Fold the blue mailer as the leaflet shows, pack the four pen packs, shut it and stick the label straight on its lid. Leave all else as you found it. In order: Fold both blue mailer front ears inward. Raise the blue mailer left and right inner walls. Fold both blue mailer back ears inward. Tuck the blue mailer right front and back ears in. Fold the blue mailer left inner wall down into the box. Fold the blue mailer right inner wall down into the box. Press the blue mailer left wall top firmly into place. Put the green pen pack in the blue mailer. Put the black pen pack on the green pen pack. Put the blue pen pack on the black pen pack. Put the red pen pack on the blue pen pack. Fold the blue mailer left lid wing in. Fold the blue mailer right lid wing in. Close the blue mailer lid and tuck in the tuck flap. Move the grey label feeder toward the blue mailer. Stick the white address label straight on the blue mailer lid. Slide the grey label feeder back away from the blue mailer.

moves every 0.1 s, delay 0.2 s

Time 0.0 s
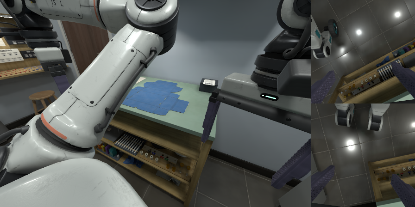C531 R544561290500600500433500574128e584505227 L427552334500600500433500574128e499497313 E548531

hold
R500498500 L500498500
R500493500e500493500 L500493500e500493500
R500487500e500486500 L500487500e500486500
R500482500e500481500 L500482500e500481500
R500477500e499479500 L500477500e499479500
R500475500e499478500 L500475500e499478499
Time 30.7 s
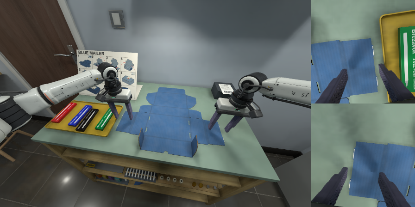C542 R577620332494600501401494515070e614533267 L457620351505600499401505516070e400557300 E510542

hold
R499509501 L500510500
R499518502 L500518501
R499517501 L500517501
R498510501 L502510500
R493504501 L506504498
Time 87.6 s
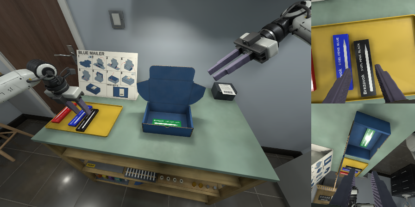C542 R555556351426567493509500400036e590525283 L404612353502599517599500487054e373553273 E510542

L505528499
L502520499
L500512500
L500506500
hold
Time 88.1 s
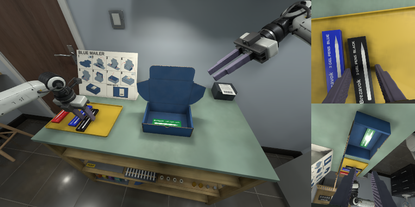C542 R555556351426567493509500400036e590525283 L406625353502599517599500487054e373556273 E510542

hold
L500500500500500500476
hold
hold
hold
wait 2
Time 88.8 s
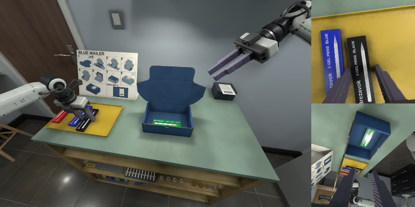C542 R555556351426567493509500400036e590525283 L406625352502599517599500487040e373556273 E510542

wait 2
L500487500
L502473500500503500500
L514459499500515500500
L530452498500527500500
L546461497500532500500
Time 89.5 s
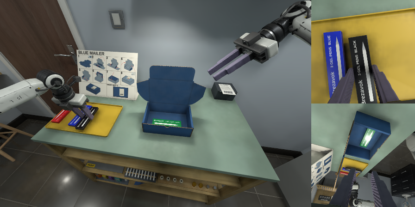C542 R555556351426567493509500400036e590525283 L407617352503598517598500482040e373554273 E510542

L557475496499533500500
L562485496500534500500
L564490495500533500500
L565492495500533500500
L565493496500533500500
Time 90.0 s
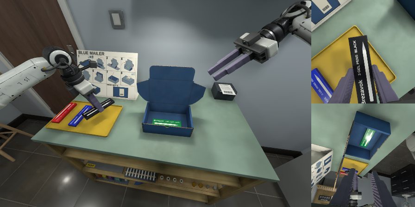C542 R555556351426567493509500400036e590525283 L440600350513599511564500423040e384556288 E510542

L565495496500533500500
L565498496500533499500
L564501496500533499500
L564504496500531499500
L565506496500519500500
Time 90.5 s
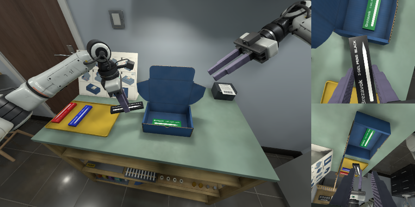C542 R555556351426567494509500400036e590525283 L473598348517599502511500401040e408556304 E510542

L565507496
L565507496501500499500
L560506497
L536504498
L511501500
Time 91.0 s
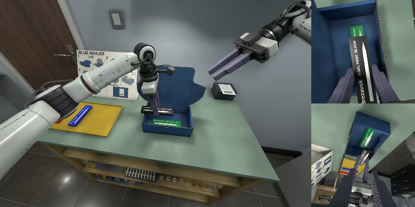C542 R555556351426567493509500400036e590525283 L509602345517599497487499401040e437555311 E510542

L500500501501499499500
hold
L499503500
L499516501
L499531501
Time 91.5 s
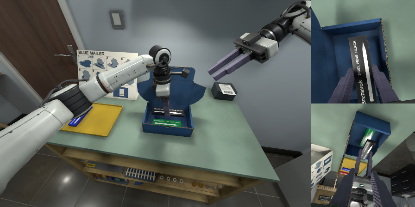C542 R555556351426567493509500400036e590525283 L515602345517598498488500401040e439556311 E510542

L500538500
L500536500
L500526500
L499515500500500500514
L500506500
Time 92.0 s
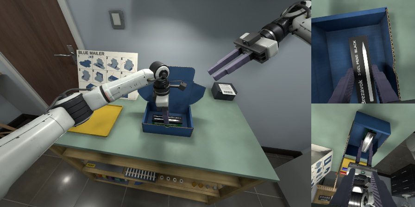C542 R555556351426567493509500400036e590525283 L515620345517599498488500401040e439563309 E510542

L500502500
hold
hold
hold
hold
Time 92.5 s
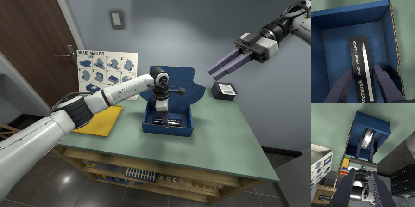C542 R555556351426567493509500400036e590525283 L515622345517599498488500401054e439564309 E510542

hold
L499472500
L495446500
L478446501
L459461501500499500500
L445478503500494500500
L438490503499488500500
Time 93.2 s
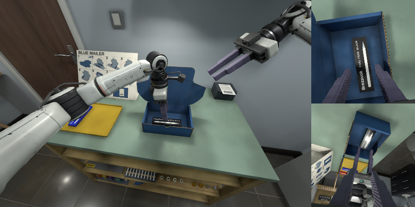C542 R555556351426567493509500400036e590525283 L505601345517598499489501401054e430555311 E510542

L436497503499481500500
L436500505499476500506
L436501507499475501500e456504478
L436503509499474501500
L436504510499474500500
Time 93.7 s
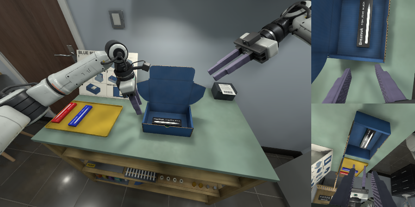C542 R555556351426567493509500400036e590525283 L470598348517598505525500403054e402556301 E510542

L436504510500475500500
L436504510500474501500
L437504510500474501500
L436503510500475501500
L436504509500475500500
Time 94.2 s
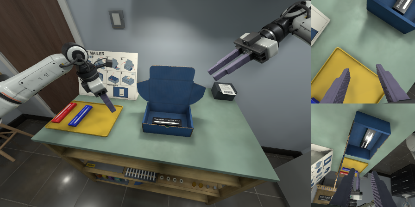C542 R555556351426567493509500400036e590525283 L438600353513598512566500424060e383555287 E510542

L437507510500474500500
L439512510500474501500
L443522509500474501500
L450529507500476501500
L469520504501486501500
